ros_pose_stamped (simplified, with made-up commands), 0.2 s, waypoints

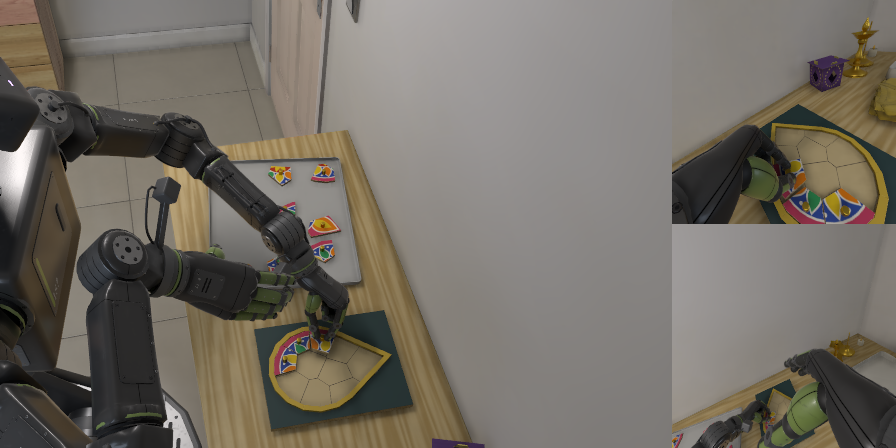R 387 -74 449, 33 65 -68, 87 -50 -6, 96, tips 15 -12 123, 21 106 124, 4 106 125, -13 107 122, -28 104 102. L 524 52 49, -10 -43 -90, -97 23 0, 0, tips 16 -36 124, 16 -56 126, 7 -44 67, -10 -41 59, -22 -40 54. Base. Camera 390 -673 1264, 12 63 -77, 99 -9 8
right_pose: {position: {x: 0.3871, y: -0.0741, z: 0.4488}, orientation: {x: -0.799, y: -0.450, z: -0.330, w: 0.224}}
right_gripper: {position: 0.0960}
right_thumb: {thumb_x: 0.0149, thumb_y: -0.0120, thumb_z: 0.1231}
right_index: {index_x: 0.0211, index_y: 0.1056, index_z: 0.1242}
right_middle: {middle_x: 0.0039, middle_y: 0.1063, middle_z: 0.1253}
right_ring: {ring_x: -0.0125, ring_y: 0.1067, ring_z: 0.1216}
right_little: {little_x: -0.0282, little_y: 0.1043, little_z: 0.1022}
left_pose: {position: {x: 0.5241, y: 0.0525, z: 0.0492}, orientation: {x: 0.605, y: -0.763, z: 0.140, w: 0.178}}
left_gripper: {position: 0.0000}
left_thumb: {thumb_x: 0.0159, thumb_y: -0.0357, thumb_z: 0.1244}
left_index: {index_x: 0.0160, index_y: -0.0562, index_z: 0.1257}
left_middle: {middle_x: 0.0066, middle_y: -0.0437, middle_z: 0.0670}
left_ring: {ring_x: -0.0097, ring_y: -0.0412, ring_z: 0.0592}
left_little: {little_x: -0.0218, little_y: -0.0402, little_z: 0.0536}
base: {forward: 0.0000, left: 0.0000, turn_left: 0.000}

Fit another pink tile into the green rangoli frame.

right_pose: {position: {x: 0.3874, y: -0.0743, z: 0.4488}, orientation: {x: -0.799, y: -0.450, z: -0.330, w: 0.223}}
left_pose: {position: {x: 0.5240, y: 0.0525, z: 0.0491}, orientation: {x: 0.606, y: -0.763, z: 0.140, w: 0.178}}
left_gripper: {position: 0.0005}
left_thumb: {thumb_x: 0.0160, thumb_y: -0.0427, thumb_z: 0.1224}
left_index: {index_x: 0.0164, index_y: -0.0507, index_z: 0.1240}
left_middle: {middle_x: 0.0066, middle_y: -0.0437, middle_z: 0.0668}
left_ring: {ring_x: -0.0097, ring_y: -0.0413, ring_z: 0.0590}
left_little: {little_x: -0.0215, little_y: -0.0402, little_z: 0.0535}
base: {forward: 0.0001, left: 0.0001, turn_left: 0.000}
